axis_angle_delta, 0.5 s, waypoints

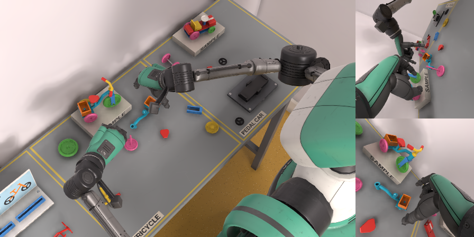R 570 -21 73, 3 -15 -99, 99 12 1, 64, tips 15 -7 124, 15 100 125, 6 43 74, -10 41 66, -21 39 60. L 540 164 87, 51 -38 -77, 7 91 -40, 19, tips 15 -24 124, 15 -70 126, 7 -44 74, -10 -40 66, -22 -40 59. Base. Camera 35 566 1277, 30 -41 -86, -74 -67 6

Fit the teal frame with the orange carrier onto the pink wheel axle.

right position: -5.8 -2.5 0.2; rotation: 0.23 0.12 0.97 10.1; gripper: 3.3; thumb: 0.1 2.3 -1.6; index: 0.0 -2.1 -1.6; middle: 0.0 0.0 -0.1; ring: 0.0 0.0 0.0; little: -0.1 0.0 0.0
left position: -0.4 -7.0 1.2; rotation: -0.56 -0.20 0.80 6.3; gripper: 3.0; thumb: 0.0 0.7 0.0; index: 0.0 -0.7 0.0; middle: 0.0 0.0 0.0; ring: 0.0 0.0 0.0; little: 0.0 0.0 0.0
base: 0.0 0.0 0.0
